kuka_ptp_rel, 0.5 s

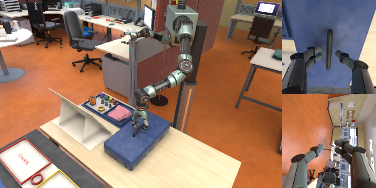R joints -21 23 138 -2 -45 25, 506 -281 372, 95 -1 -31, 31 0 95, 28, tips 0 -23 146, 12 22 146, -12 23 147. L joints 2 56 60 59 -75 -66, 370 654 121, 0 0 -100, -76 65 0, 34, tips 0 26 145, 12 -25 146, -12 -25 147. Torso joints 931. Base. Camera 446 1560 966, -7 -83 -55, -100 5 4

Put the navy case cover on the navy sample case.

R: GRIP(28.3)
L: GRIP(23.7)
L: SET_thumb({thumb_x 0.0, thumb_y -5.0, thumb_z 0.0})
L: SET_index({index_x 0.0, index_y 5.1, index_z 0.1})
L: SET_middle({middle_x 0.0, middle_y 4.6, middle_z 0.1})
